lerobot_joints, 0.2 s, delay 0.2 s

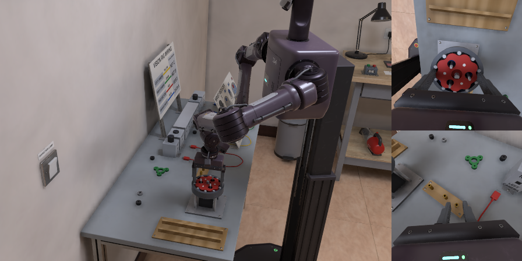R joints 11 67 -86 114 26 -30 -126, 326 -211 65, 59 21 -78, 34 -94 0, 28. L joints 74 20 -111 100 -66 -19 59, 358 43 120, 0 -1 -100, 94 -33 0, 101. Torso joints 879. Base. Camera 608 1370 1069, -13 -87 -47, -99 13 3
{"right_j1.pos": 10.5, "right_j2.pos": 67.2, "right_j3.pos": -85.6, "right_j4.pos": 113.6, "right_j5.pos": 25.7, "right_j6.pos": -29.9, "right_j7.pos": -126.2, "right_grip.pos": 25, "left_j1.pos": 74.3, "left_j2.pos": 20.1, "left_j3.pos": -110.7, "left_j4.pos": 99.9, "left_j5.pos": -66.1, "left_j6.pos": -18.8, "left_j7.pos": 59.0, "left_grip.pos": 92, "t1.pos": 878.9, "forward.pos": 0.0, "left.pos": 0.0, "turn_left.pos": 0.0}

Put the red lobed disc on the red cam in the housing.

{"right_j1.pos": 11.4, "right_j2.pos": 63.4, "right_j3.pos": -84.9, "right_j4.pos": 108.4, "right_j5.pos": 23.2, "right_j6.pos": -28.9, "right_j7.pos": -124.5, "right_grip.pos": 25, "left_j1.pos": 74.2, "left_j2.pos": 20.0, "left_j3.pos": -110.7, "left_j4.pos": 99.8, "left_j5.pos": -66.1, "left_j6.pos": -18.9, "left_j7.pos": 58.9, "left_grip.pos": 100, "t1.pos": 878.8, "forward.pos": 0.0, "left.pos": 0.0, "turn_left.pos": 0.0}
